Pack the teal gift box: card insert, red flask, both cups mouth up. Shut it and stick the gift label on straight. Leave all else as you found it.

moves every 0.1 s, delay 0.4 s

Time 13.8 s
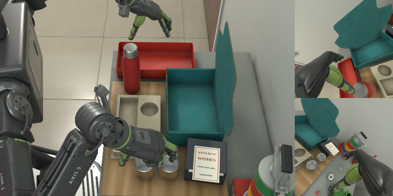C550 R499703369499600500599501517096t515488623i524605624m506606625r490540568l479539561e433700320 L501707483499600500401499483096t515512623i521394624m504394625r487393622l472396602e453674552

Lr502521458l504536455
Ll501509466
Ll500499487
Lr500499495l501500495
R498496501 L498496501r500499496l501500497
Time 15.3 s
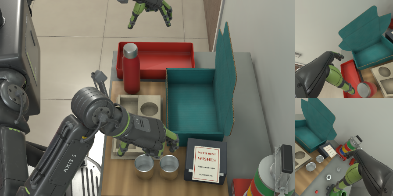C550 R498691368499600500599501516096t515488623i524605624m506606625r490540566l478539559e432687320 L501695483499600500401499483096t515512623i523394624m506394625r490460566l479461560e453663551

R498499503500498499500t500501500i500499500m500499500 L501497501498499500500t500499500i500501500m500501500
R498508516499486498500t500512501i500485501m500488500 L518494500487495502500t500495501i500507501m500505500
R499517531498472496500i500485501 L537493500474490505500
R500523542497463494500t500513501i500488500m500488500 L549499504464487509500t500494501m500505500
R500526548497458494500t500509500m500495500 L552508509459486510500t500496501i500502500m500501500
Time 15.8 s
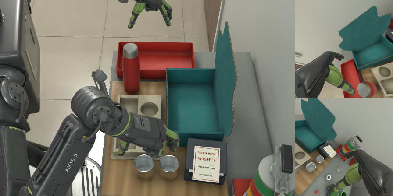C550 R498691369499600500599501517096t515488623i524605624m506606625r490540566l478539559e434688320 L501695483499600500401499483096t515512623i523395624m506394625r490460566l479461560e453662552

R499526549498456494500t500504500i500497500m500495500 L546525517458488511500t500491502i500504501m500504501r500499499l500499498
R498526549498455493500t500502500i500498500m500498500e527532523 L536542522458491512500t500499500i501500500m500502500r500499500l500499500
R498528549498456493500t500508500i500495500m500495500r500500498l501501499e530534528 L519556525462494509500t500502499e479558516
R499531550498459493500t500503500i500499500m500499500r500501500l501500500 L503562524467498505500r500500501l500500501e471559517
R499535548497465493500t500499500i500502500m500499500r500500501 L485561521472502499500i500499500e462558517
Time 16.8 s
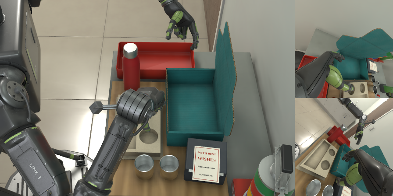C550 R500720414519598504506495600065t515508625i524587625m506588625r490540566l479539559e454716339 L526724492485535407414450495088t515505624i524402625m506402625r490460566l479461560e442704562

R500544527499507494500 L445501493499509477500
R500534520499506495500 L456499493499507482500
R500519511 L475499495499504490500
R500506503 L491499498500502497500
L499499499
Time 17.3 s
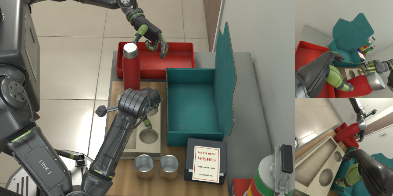C550 R500746433529596501499500600066t515506625i524587625m506588625r490540566l479539560e454730351 L496736494483524404402487514088t515505624i524402625m506402625r490460566l479461560e412722570

L500500499500501500500
hold
hold
hold
hold
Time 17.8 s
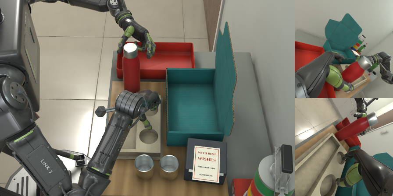C550 R500753438533595499503500600066t515506625i524587625m506588625r490540566l479539560e452735355 L488736493481525405402499519088t515505624i524402626m506402625r490460566l479461560e402725571

R499499498 L498499499
R499498498 L498498498
hold
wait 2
R499506500500500499500 L498507492
R499513501 L496514483
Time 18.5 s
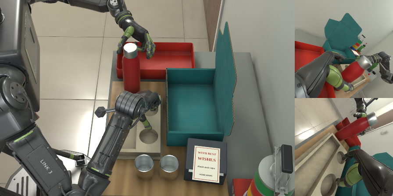C550 R500753437532595499503500600066t515506625i524587625m506588625r490540566l479539560e452735354 L487735493481525405402499520088t515505624i524402626m506402625r490460566l479461560e402725570

R498515501 L495517479499500500500e503510493
R499512500 L496516480
R499511499 L497511484
R499510499500500499500 L497506487
R499507499 L497503493
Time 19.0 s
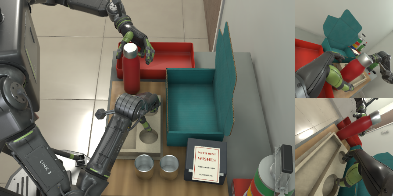C550 R500757438533594499503500600066t515506625i524587625m506588625r490540566l479539560e451736354 L486739489481525405402500520088t515505624i524402626m506402625r490460566l479461560e402727569

hold
hold
hold
hold
Rt500505500i500494500m500494500 Lt500493500i500506500m500506500
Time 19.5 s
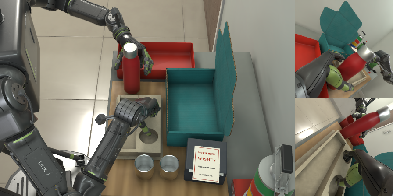C550 R500762437534594499503500600066t515506625i524587625m506588625r490540566l479539560e448738354 L485744482481524405402500520088t515505624i524402626m506402625r490460566l479461560e403730566

Rt500511500i500488500m500488500 Lt500487500i500512500m500512500
Rt500511500i500488500m500488500 Lt500487500i500511500m500512500
Rt500510500i500495500m500495500 Lt500488500i500511500m500512500
Rt500498500 Lt500488500i500511500m500512500
Rt500505499i500497499m500497499r500500499l500500499 Lt500495500i500507500m501507500
Rt501511498i499493499m500493498r500500497l500500497 Lt500497500i500499500m500500499r500500499l500500499
Rt501517497i499492499m500492498l501500497 Lt501489499i499501500m500502499r500500497l500500497
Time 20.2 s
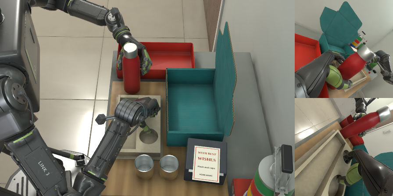C550 R500762437534594499503500600047t515515625i524576626m506577626r490540566l479539560e448738354 L485744482481524405402500520063t515492624i524414626m506414625r490460566l479461560e403730566

Rr500500497 Lt501482498i499505500m500505499l501500497
Rt501518497i499490499m500491498r500500497l501501498 Lt501484498i499506499m500507499r500500497
R499497500t501517497r500500497l500500498 L499496499t501483498i499510499m500511498r500500497l501499498
R499485500r500500497l500500498e506499504 L500483499500500501500l501500498
R499471500r500500497l500500498e512495505 L499467502r500500497l500500498
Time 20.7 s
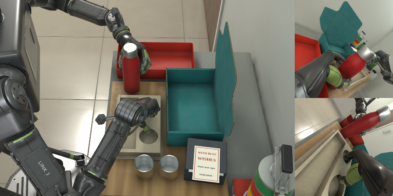C550 R500762437534594499503500600045t515516624i523576625m506576625r490540563l479539557e448738354 L485744482481524405402500520053t515486624i524418626m506418625r490460564l478460558e403730567

R499463500 L498459511504500500500t502482497i500509499l500500498
R499463500r500501498l500501498 L497461522508498500500r500499497l500500498
R504465506500499500500 L495468537514496500500
R510470513 L493476548518495500500r500499498l500499498
R517480522500497501500r499501499l500501499 L494479554519495500500
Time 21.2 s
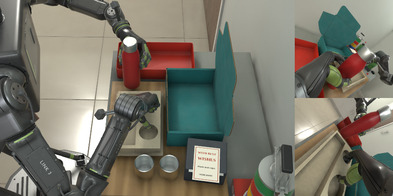C550 R500754438534594499503500600044t515516624i523575626m506575625r491540559l479540554e450737355 L485736483481525405402498520052t514486625i523419626m506419625r490460560l479460555e404727569

R522490528500496500500 L494481554520495500500
R525495530500496500500 L494482553520494500500t503482497r499499499l500499499
R526496530500496500500r500501499 L493482552520494500500
R526496530500495500500 L493483552520494500500
R525496530500495499500 L494483552520494500500
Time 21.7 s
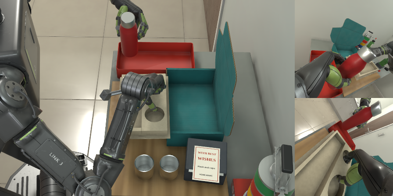C550 R506740445533594500500501600044t515516624i523575626m506575625r490541557l478541552e463731362 L483723507488552415401494511052t514486624i524420626m506419625r490459557l478459552e397703581

R525495530501496499500 L494484546518495500500
R525495529501496500500 L495487537515496500500
R525495529500496500500 L497492520509498500500
R525496529500496499500
R523496527501496499500
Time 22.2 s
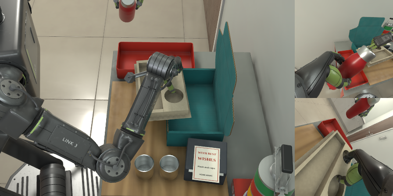C550 R520739462533594502491501600044t515516624i523575626m506575625r490542556l478541551e474727380 L481716537496579439400493497052t515486624i524420626m506420625r490458556l478458551e385683583

R519496523501497499500
R510496513500498499500
R503497503 L498498499
hold
R499499498501500500500
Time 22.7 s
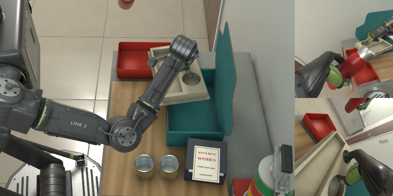C550 R534737478533594505484501599044t515516624i523575626m506575625r490542556l478541551e481718397 L481714545498585448400493493052t515486624i524420626m506420625r490458556l478458551e383679583

hold
B500500499
B500500489
B501500472
B502501455
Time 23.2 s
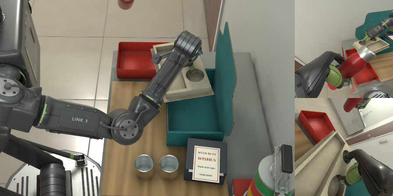C550 R536737480533594505483501599044t515516624i523575626m506575625r490542556l478541551e483716401 L480714545498585448400493493052t515486624i524420626m506420625r490458556l478458551e382678583

L500498497 B502501447
B502500450
B502500461
B501500479
hold
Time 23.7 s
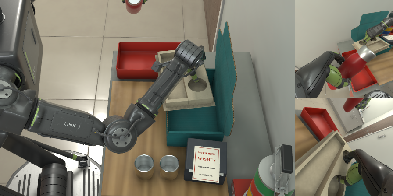C550 R539737467533594502492501600044t515516624i523575626m506575625r490542556l478541551e479716395 L490714536493585448400493503052t515486624i524420626m506420625r490458556l478458551e393679584

hold
hold
hold
hold
hold
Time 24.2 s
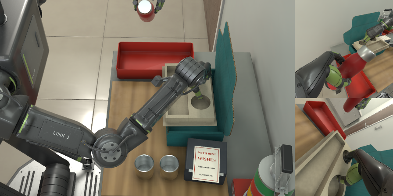C550 R541737452533594499502500600044t515516624i523575626m506575625r490542556l478541551e473716385 L498714526488585449401493513052t516486624i524420626m506420625r490458556l478458551e409678583

hold
R498498499
hold
hold
R505501498501500501500 L502498496506505498500t500482497i500508499m499509498r500499499
